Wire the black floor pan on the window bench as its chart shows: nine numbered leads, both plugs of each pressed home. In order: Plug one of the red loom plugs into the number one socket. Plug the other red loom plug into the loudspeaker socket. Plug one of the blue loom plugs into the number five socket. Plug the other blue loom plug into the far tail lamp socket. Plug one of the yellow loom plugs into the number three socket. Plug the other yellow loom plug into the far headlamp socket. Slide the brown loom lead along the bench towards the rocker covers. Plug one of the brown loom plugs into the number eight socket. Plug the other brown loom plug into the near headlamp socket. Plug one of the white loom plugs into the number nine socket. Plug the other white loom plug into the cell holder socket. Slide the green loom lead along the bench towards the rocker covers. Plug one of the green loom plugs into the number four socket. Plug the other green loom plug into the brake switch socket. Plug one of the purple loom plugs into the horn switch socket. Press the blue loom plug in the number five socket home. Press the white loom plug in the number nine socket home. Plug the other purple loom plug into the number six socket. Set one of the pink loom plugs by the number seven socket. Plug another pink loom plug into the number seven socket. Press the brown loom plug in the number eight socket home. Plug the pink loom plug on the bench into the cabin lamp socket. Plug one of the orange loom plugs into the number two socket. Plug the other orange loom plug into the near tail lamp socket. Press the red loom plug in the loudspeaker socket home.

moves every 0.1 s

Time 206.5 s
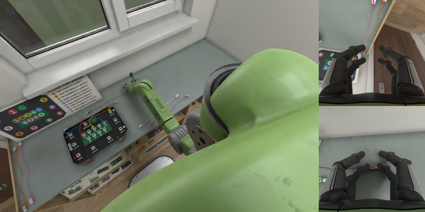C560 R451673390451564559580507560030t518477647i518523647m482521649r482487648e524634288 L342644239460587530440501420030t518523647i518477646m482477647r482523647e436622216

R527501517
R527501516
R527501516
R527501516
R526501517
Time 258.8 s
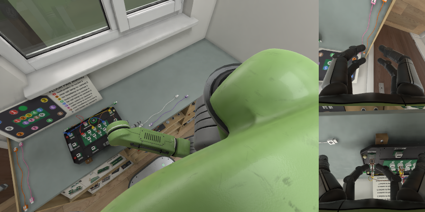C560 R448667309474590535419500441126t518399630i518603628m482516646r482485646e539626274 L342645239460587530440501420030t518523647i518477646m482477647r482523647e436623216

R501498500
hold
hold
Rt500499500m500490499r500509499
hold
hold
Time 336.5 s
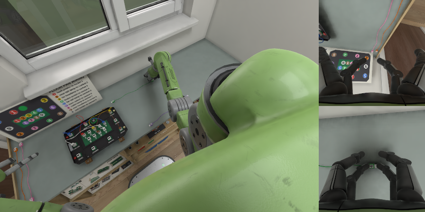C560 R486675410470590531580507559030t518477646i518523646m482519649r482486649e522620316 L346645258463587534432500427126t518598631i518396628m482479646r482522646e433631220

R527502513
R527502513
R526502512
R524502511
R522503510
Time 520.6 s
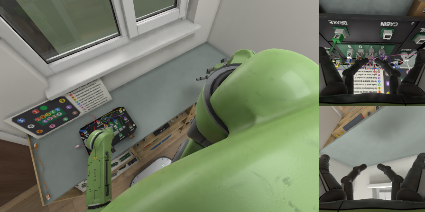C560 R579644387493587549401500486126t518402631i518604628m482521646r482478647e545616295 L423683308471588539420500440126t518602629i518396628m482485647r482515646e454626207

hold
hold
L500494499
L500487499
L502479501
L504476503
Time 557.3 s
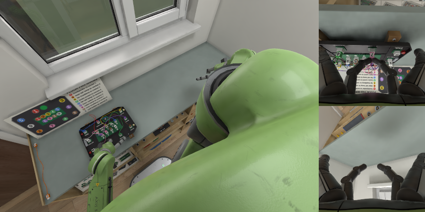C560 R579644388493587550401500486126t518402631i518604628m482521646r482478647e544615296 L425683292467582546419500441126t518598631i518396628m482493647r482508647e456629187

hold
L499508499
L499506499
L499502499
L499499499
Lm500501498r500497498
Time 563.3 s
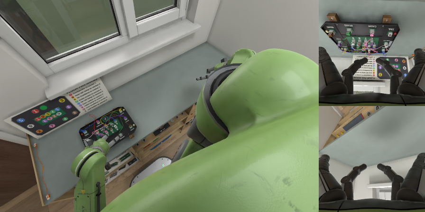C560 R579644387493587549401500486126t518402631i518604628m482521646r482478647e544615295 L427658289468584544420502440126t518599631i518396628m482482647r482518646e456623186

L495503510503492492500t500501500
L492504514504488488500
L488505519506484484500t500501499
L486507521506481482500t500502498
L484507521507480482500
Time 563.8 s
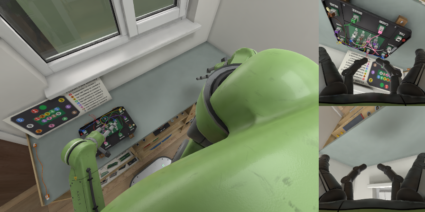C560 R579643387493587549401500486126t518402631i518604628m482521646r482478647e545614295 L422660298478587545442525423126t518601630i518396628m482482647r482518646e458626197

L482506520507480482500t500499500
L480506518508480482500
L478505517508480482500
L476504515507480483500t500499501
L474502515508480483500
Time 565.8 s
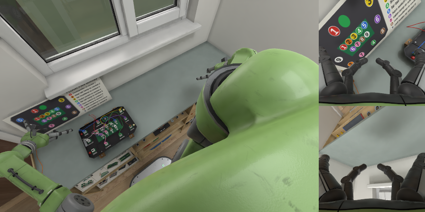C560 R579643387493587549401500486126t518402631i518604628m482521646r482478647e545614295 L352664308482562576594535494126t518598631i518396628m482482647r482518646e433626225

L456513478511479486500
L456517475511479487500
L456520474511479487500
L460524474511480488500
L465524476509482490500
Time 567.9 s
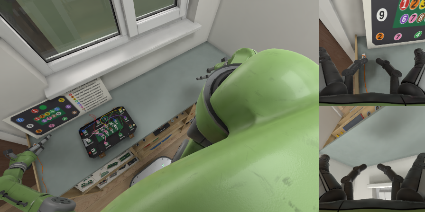C560 R579643387493587549401500486126t518402631i518604628m482521646r482478647e545614295 L323682291462550578590500544126t518598631i518396628m482482647r482518646e418628224

Re499494499 L497501501e494491502
L493503502e488490504
L487505504500499500500
L485508505
L487507505
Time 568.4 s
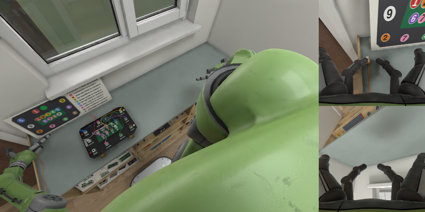C560 R580644387493587549401500486126t518402631i518604628m482521646r482478647e545614295 L318686293461550577590500544126t518598631i518396628m482482647r482518646e412626226

L493508503
L499507501
L503504501
L507504503m500497501
L508504504m500496501
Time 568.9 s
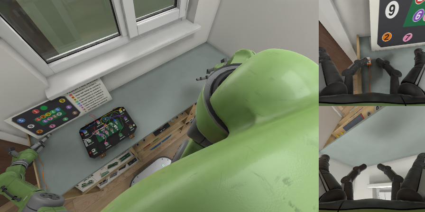C560 R579644387493587549401500486126t518402631i518604628m482521646r482478647e544614295 L317688295461550577589501545126t518598631i518396628m482482647r482518646e409625228

L509503505m500496502
L510503506501500499500
L510501505m500501501
L509499503m500506499
L506494498m500511497
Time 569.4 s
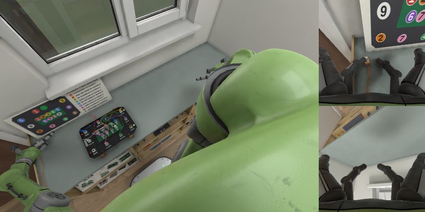C560 R579644387493587549401500486126t518402631i518604628m482521646r482478647e545614295 L321688297461550577589500545126t518598631i518396628m482479648r482518646e413627228

L503489493m500515495
L501487491m500508497
L501489492500500500500m500499500
L500493495m500493502
hold
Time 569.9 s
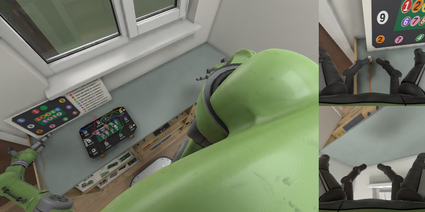C560 R579644387493587549401500486126t518402631i518604628m482521646r482478647e545614295 L322684294461550577589500545126t518598631i518396628m482485646r482518646e416627226

hold
Lm500498501
hold
hold
L499502499
L498506500499499500500
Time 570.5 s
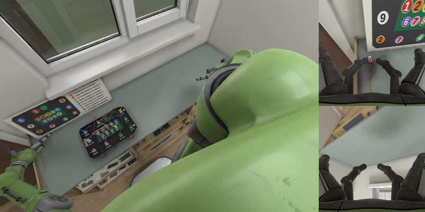C560 R579644387493587549401500486126t518402631i518604628m482521646r482478647e545614295 L321684294461550577589500545126t518598631i518396628m482482647r482518646e416627226

L497510502498499499500
L498512504
L497509503
L500509501
L500505500
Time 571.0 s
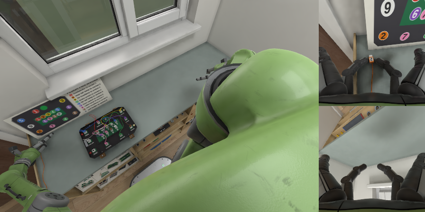C560 R580644387493587549401500486126t518402631i518604628m482521646r482478647e545614295 L320689295461552576589500545126t518598631i518396628m482482647r482518646e413626227

L500503500
Lm500498500
Lm500497500
Lm500495500
Lm500494500r500499501
Lm500506501r500491501
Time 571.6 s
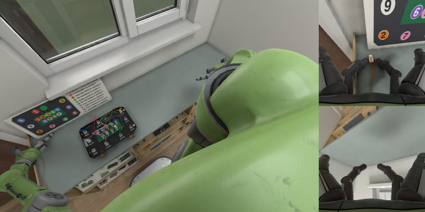C560 R579644387493587549401500486126t518402631i518604628m482521646r482478647e544614295 L320690296461552576589500546126t518598631i518396628m482483646r482518646e412626228

Lm500514496r500487497
Lr500489497
Lr500491496
Lm500508497r500492497
Lm500507497
Lr499492497
Lr499492497
Lr499493497
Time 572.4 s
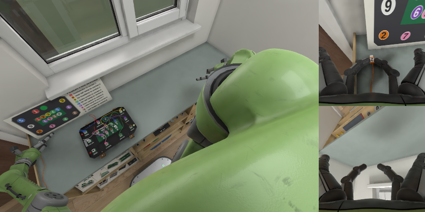C560 R579644387493587549401500486126t518402631i518604628m482521646r482478647e545614295 L320690296461552576589500546126t518598631i518396628m482489645r482513646e412626228

Lr499493497
Lr499493497
Lr499493497
L501501498t500501500m501507498r499493498
hold
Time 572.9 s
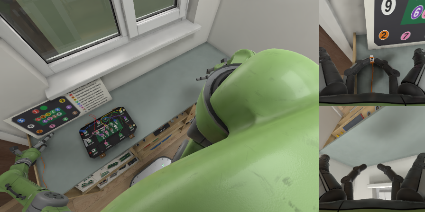C560 R579644387493587549401500486126t518402631i518604628m482521646r482478647e545614295 L320690296461552576589500546126t518599631i518396628m482489645r482514646e412626228

L504499498
L507498499
L511498500
L513498500
L513500499t500503497
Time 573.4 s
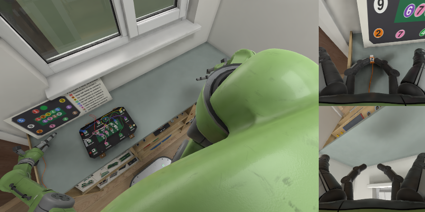C560 R580644387493587549401500486126t518402631i518604628m482521646r482478647e545614295 L324689296461552576589500546126t518599631i518396628m482489646r482514646e416628227

L509500499
Lt500502498
Lt500498501
hold
hold
Lt500499501m500492500r500504500
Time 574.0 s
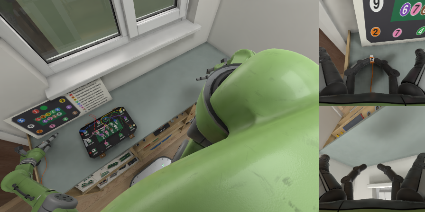C560 R579644387493587549401500486126t518402631i518604628m482521646r482478647e545614295 L326690296461552576589500546126t518600630i518396628m482489646r482514646e419628226

Lt500499501m500492499r500507500
Lr500510500
Lt500501500m500494500r500510500
Lt500501500m500499500
Lt500501499m500501501r500501501
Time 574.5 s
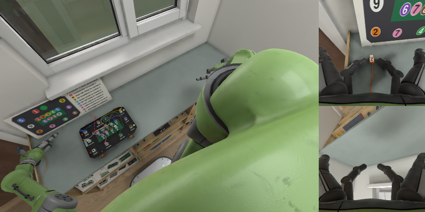C560 R579644387493587549401500486126t518402631i518604628m482521646r482478647e545614295 L326690296461552576589500546126t518600631i518396628m482481645r482523646e419628226

Lt500503498r500494501
Lt500502499r500492502
Lt500500499r500492502
Lt500499500r500490500
Lt500499500r500489498
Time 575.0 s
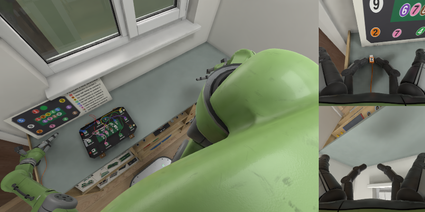C560 R579644387493587549401500486126t518402631i518604628m482521646r482478647e544614295 L326689296461552576589500545126t518601630i518396628m482483646r482517649e418628226

Lt500498501r500490496
L501500499500499500500t500499501r500499497
L501498499501496500500r500508499
L502496499501494501500r500508499
L502497498501493501500t500501499r500508501
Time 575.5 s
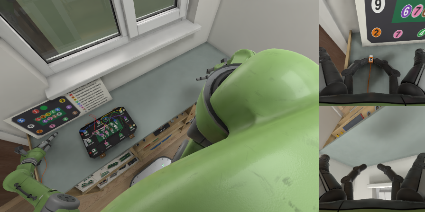C560 R580644387493587549401500486126t518402631i518604628m482521646r482478647e545614295 L326689296458551575587500550126t518600631i518396628m482483646r482515645e421629226

L502500498501494501500t500502498r500503501
L501503499
L500503499t500499500m500500501
L500502499t500498501
Lt500497502
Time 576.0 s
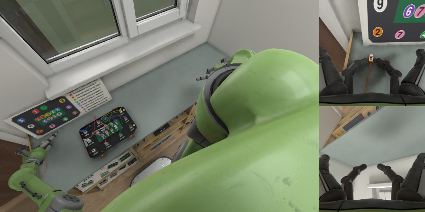C560 R579644387493587549401500486126t518402631i518604628m482521646r482478647e545614295 L326690295453550573584500554126t518600630i518396628m482483646r482519646e423630226

L501501499m500499500r500499500
Lr500498501
Lm500509500r500491501
Lm500515496r500487497
Lm500514496
hold
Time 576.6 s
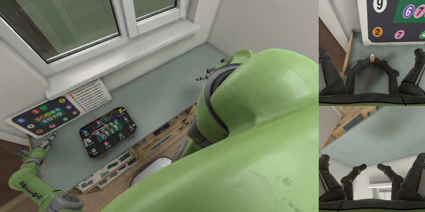C560 R579644387493587549401500486126t518402631i518604628m482521646r482478647e544614295 L326690295453550573584500554126t518598631i518396628m482490646r482514647e423630226

Lm500507497
hold
hold
Lr499492497
Lr499492497
Lr499492497
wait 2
L501498499
L501494499
L502486500499502502500
L505479501498504503500
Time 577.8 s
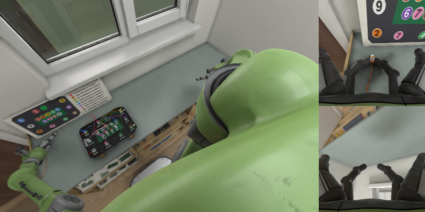C560 R580644387493587549401500486126t518402631i518604628m482521646r482478647e545614295 L327687295454550573585501553126t518598631i518396628m482490646r482514647e425630225

L510474502497508505500
L516471504495513508500
L520470505492518511500
L524470506491520512500
L526472506490522513500
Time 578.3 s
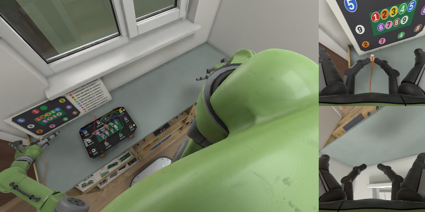C560 R579644387493587549401500486126t518402631i518604628m482521646r482478647e545614295 L335673298464553577593519531126t518598631i518396628m482490646r482514647e430628224

L527475506490523513500
L527479506490523513500
L527484506490523514500
L527489506491523514500
L527492506491522514500
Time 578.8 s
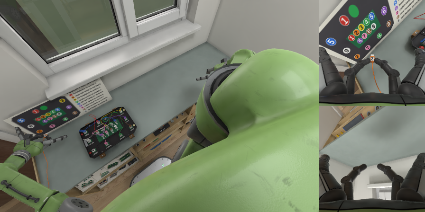C560 R579644387493587549401500486126t518402631i518604628m482521646r482478647e545614295 L350664301480560577589544489126t518598631i518396628m482490646r482514647e433626223

L528495505491522514500
L528496505491522515500
L528497504491522515500
L527499504491522515500
L527501504491522514500
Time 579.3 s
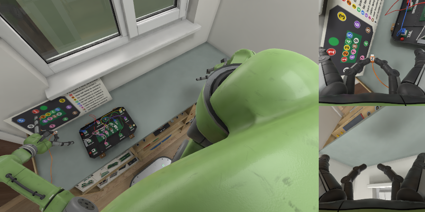C560 R579644387493587549401500486126t518402631i518604628m482521646r482478647e545614295 L364663304491569572563560450126t518598631i518396628m482490646r482514647e438626223

L527501504491522515500
L528501504491521515500
L528501503492521515500
L528502503492521515500
L527502503492521516500
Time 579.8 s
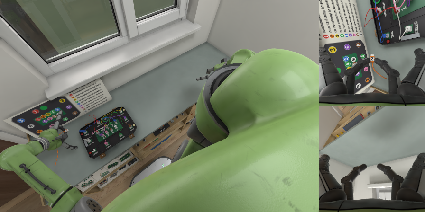C560 R579644387493587549401500486126t518402631i518604628m482521646r482478647e545614295 L379664306496578562521561424126t518598631i518396628m482490646r482514647e443626222

L527502504492521516500
L527501504492521516500
L528502503491520516500
L528502503492520517500
L528503503492520516500
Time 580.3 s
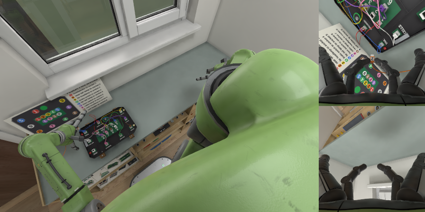C560 R579644387493587549401500486126t518402631i518604628m482521646r482478647e544614295 L393665308492586551474548416126t518598631i518396628m482490646r482514647e448627220

L528502503492520516500
L528501504492520517500
L528500504492519517500
L528500504492519517500
L527499504492518517500
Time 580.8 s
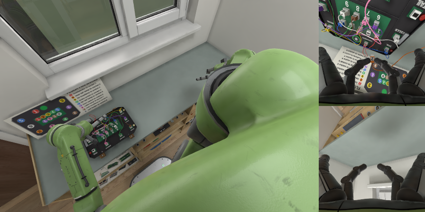C560 R579644387493587549401500486126t518402631i518604628m482521646r482478647e544614295 L407666311482589542435521427126t518598631i518396628m482490646r482514647e452628217

L524499503493516514500
L519500502494512511500
L512502501496508508500
L507502501498505504500
hold
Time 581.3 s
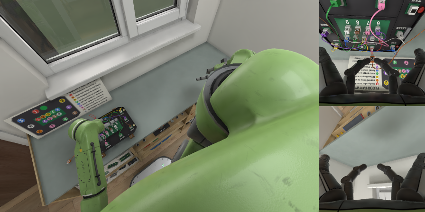C560 R579644387493587549401500486126t518402631i518604628m482521646r482478647e544614295 L415667312473588538420501440126t518598631i518396628m482490646r482514647e453629216

hold
L499500499500500500500
hold
hold
hold
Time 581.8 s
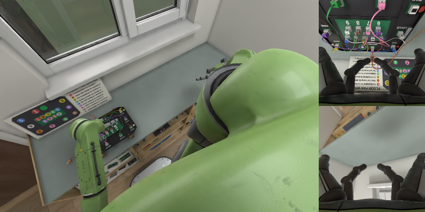C560 R579644387493587549401500486126t518402631i518604628m482521646r482478647e544614295 L415667312473589538419501441126t518598631i518396628m482490646r482514647e453629216

hold
hold
hold
L499499498
hold
hold
